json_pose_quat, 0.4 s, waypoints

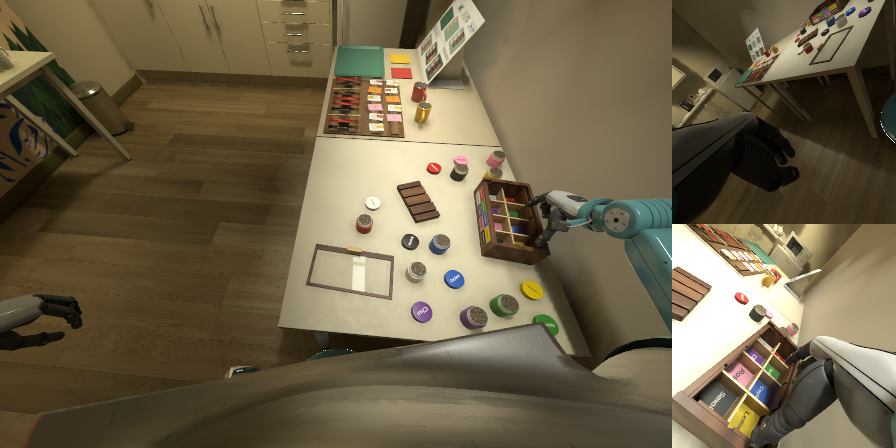R 382 -573 106, 6 -3 -100, 93 -35 6, 70, tips 15 -10 123, 16 105 124, 6 44 75. L 285 480 141, 0 0 -100, -76 64 0, 12, tips 15 -33 124, 24 -60 125, 6 -61 125. Base. Head -9 57. Camera 130 -11 620, 53 -8 -84, -16 -99 0
{"right": {"position": [0.382, -0.573, 0.106], "rotation": [0.030, 0.823, 0.567, 0.013], "gripper": 0.070, "thumb": [0.015, -0.010, 0.123], "index": [0.016, 0.105, 0.124], "middle": [0.006, 0.044, 0.075]}, "left": {"position": [0.285, 0.480, 0.141], "rotation": [0.000, 0.422, -0.907, -0.001], "gripper": 0.012, "thumb": [0.015, -0.033, 0.124], "index": [0.024, -0.060, 0.125], "middle": [0.006, -0.061, 0.125]}, "base": [0.000, 0.000, 0.000], "head": [-0.157, 0.999]}

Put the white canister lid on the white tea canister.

{"right": {"position": [0.390, -0.554, 0.106], "rotation": [0.029, 0.808, 0.589, 0.014], "gripper": 0.063, "thumb": [0.015, -0.002, 0.125], "index": [0.015, 0.095, 0.126]}, "left": {"position": [0.285, 0.480, 0.140], "thumb": [0.015, -0.032, 0.124]}}
